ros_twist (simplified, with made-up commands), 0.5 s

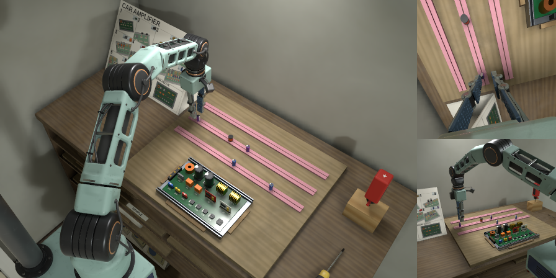R 638 221 95, -1 -1 -100, -100 1 1, 27. Base. Camera -132 -469 1170, 49 41 -77, 63 -77 0

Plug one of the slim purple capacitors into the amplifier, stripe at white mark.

twist: {linear: {x: 0.020, y: 0.009, z: -0.032}, angular: {x: 0.00, y: 0.00, z: 0.00}}
gripper: {position: 0.027}
cmd_vel: {linear: {x: 0.000, y: 0.000}, angular: {z: 0.000}}
